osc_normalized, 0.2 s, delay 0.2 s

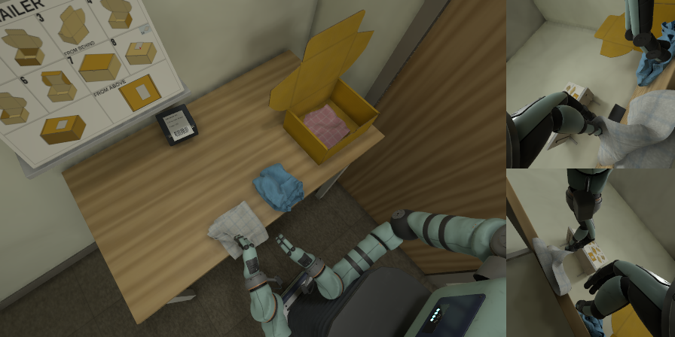R 408 -1 18, 88 -11 -46, 47 25 85, 22, tips 13 22 104, 17 57 105, 3 56 105. L 499 104 63, 83 -12 -55, -47 38 -79, 0, tips 13 -33 106, 18 -45 106, 5 -43 108. Base. Camera 384 190 897, 28 -31 -91, -70 -72 3

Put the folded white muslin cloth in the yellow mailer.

[-0.002, -0.001, 0.000, 0.000, 0.000, 0.000, 0.47, 0.000, 0.000, 0.000, 0.000, 0.000, 0.000, 0.000, 0.000, 0.000, -0.022, 0.011, -0.067, -0.004, -0.034, 0.002, 1.00, 0.000, 0.000, 0.000, 0.000, 0.000, 0.000, 0.000, 0.000, 0.000, 0.000, 0.000, 0.000]
